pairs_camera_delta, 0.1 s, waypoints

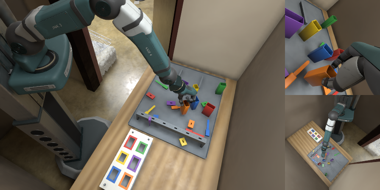R 223 43 858, 4 73 68, 98 -16 11, 11, tips 15 28 125, 15 64 126, 6 44 71. Base. Camera 828, 0 -58 -81

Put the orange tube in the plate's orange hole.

position x=-27 y=+3 z=-58 rotation rx=+0.3 ry=-0.5 rz=+0.0 grip=-11 thumb thumb_x=+0 thumb_y=+2 thumb_z=-1 index index_x=+0 index_y=-2 index_z=-1 middle middle_x=+0 middle_y=+0 middle_z=+0 | base forward=+0 left=+0 turn_left=+0.0
